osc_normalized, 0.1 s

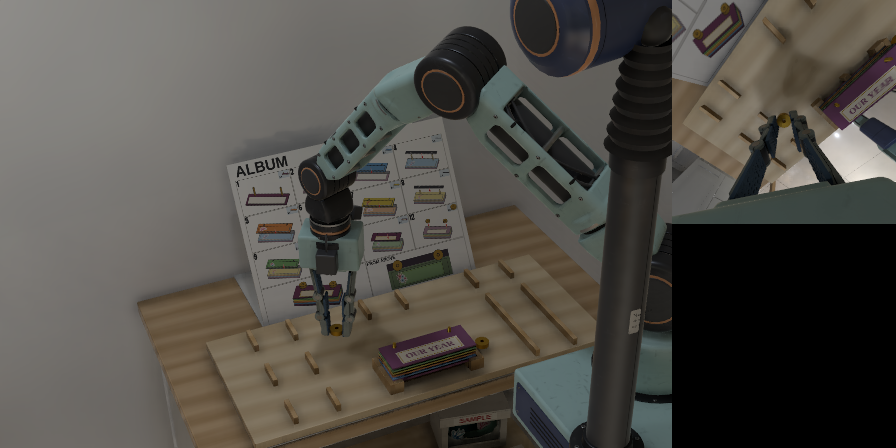R 467 286 103, 0 0 -100, -52 -85 0, 22. Base. Camera -927 765 1214, 80 -28 -53, -36 -93 -5

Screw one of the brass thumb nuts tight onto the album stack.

[-0.045, -0.130, 0.002, 0.000, 0.000, 0.000, 0.76, 0.000, 0.000, 0.000]
